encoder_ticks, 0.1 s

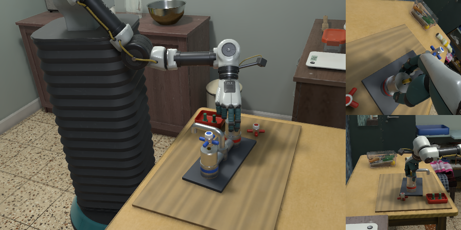R joints 29 -4 61 -40 -90 89, 522 -303 99, 0 1 -100, 4 -100 -1, 45, tips 14 15 125, 23 74 126, 6 75 126, -10 42 56, -22 41 51. Torso joints 410. Base. Camera 512 -1253 682, -16 85 -50, 99 15 -7
2382,2007,2746,1594,1025,3064,45,14,15,125,23,74,126,6,75,126,-10,42,56,-22,41,51,410,0,0,2048

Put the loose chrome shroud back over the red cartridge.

2383,2005,2765,1592,1009,3052,62,15,7,125,23,84,126,6,85,126,-10,41,58,-21,39,53,410,0,0,2048
